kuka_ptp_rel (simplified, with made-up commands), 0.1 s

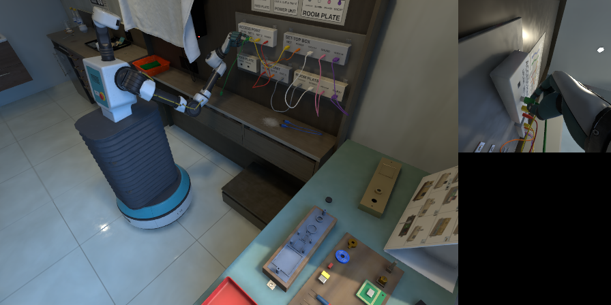R joints 49 22 86 -91 -46 72, 612 -463 1172, 47 -88 3, 3 4 100, 1, tips 16 34 124, 16 56 126, 7 45 63, -10 43 56, -22 41 51. Torso joints 203. Base. Camera -494 -1312 1643, 53 51 -68, 64 -77 -7

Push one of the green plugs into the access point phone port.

GRIP(0.0)
